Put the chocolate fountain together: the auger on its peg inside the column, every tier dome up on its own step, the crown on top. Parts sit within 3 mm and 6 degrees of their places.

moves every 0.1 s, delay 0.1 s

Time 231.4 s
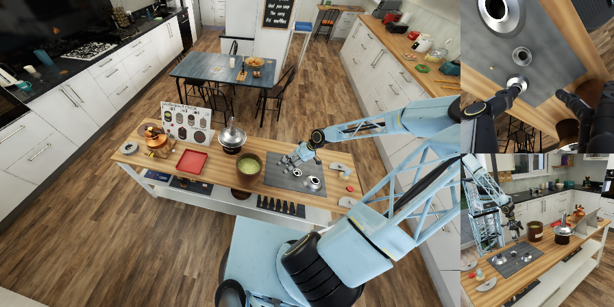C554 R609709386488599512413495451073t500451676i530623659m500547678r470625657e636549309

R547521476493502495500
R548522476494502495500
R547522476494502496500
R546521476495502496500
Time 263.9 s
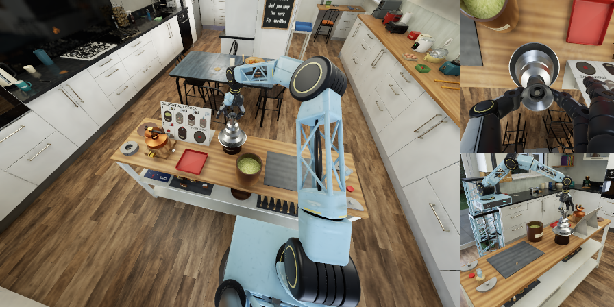C554 R506669451495600502403494523038t500468675i530596676m500529678r470595677e564560355

hold
hold
hold
R500501499t500507498m500489497
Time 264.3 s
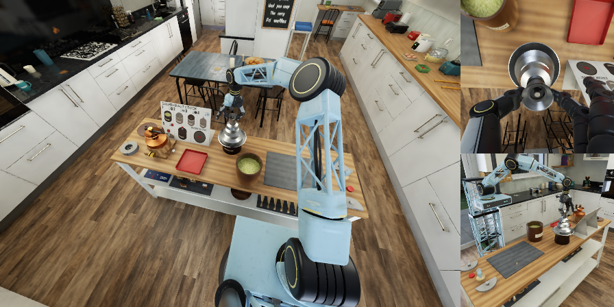C554 R506670451495600502403494523038t500468675i530596676m500529678r470595677e564561355

R500502499t500499500m500499500
Rm500501500
Rt500499500
R501500500m500501500
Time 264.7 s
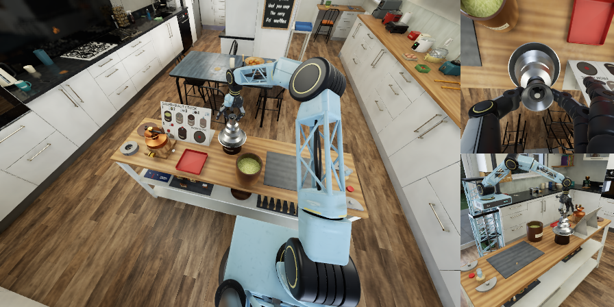C554 R506671450495600502403494523042t500466675i530596676m500531678r470595677e564561355

Rt500499500
Rt500495500i500502499m500505500r500502499
Rt500490500i500515492m500510499r500516491
Rt500488500i500517490m500512499r500519489
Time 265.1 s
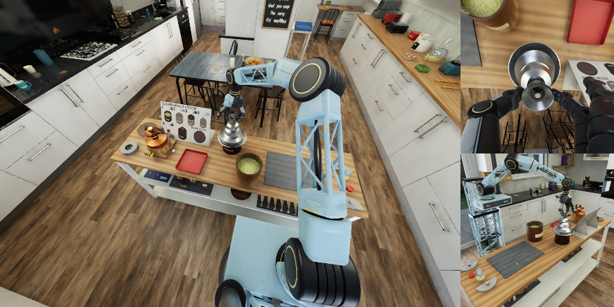C554 R506671451495600502403494523047t500464675i530597676m500534678r470595676e564561355

R500499499t500487500i500516490m500512500r500519488
R499493496t500488500i500513491m500511500r500515489
R498486491t500488500i500512490m500511500r500512491
R496473483t500492500i500509492m500507500r500509493
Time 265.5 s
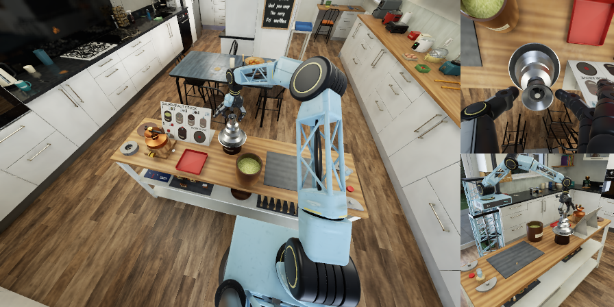C554 R506670450495600502403494523074t500450676i530617664m500548678r470617663e564560355

R494464474i500506495
R493458469
R493461469
R495471476
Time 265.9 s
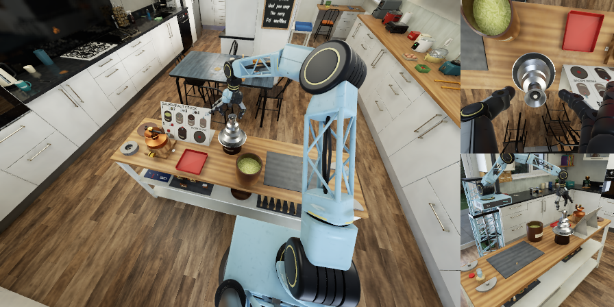C554 R504655440495600503403494523085t500445676i530625657m500553678r470624657e565549347

R496482484
R498491492
hold
hold
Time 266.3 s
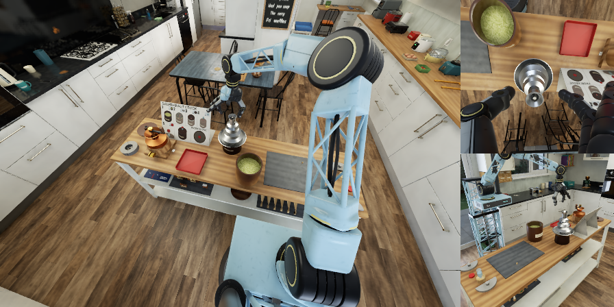C554 R502648434495600502403494523085t500444676i530625657m500553678r470624657e565541340

hold
hold
hold
hold
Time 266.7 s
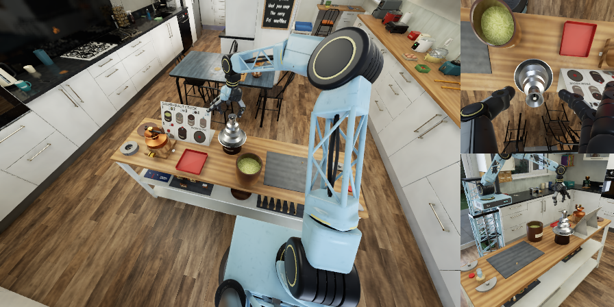C554 R502648434495600502403494523085t500444676i530624657m500553678r470624657e565541340

hold
hold
hold
hold
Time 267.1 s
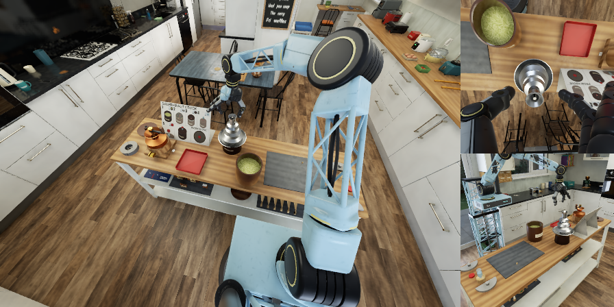C554 R502648434495600502403494523085t500444676i530624657m500553678r470624657e565541340

hold
hold
hold
hold
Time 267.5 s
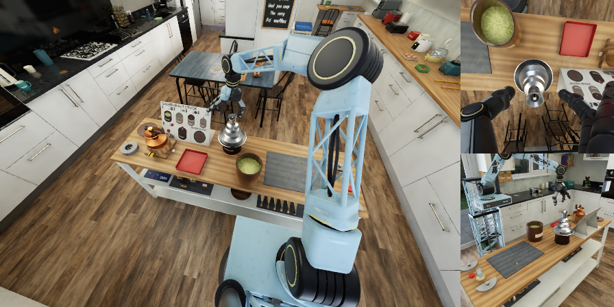C554 R502648434495600502403494523085t500444676i530624657m500553678r470624657e565541340

done
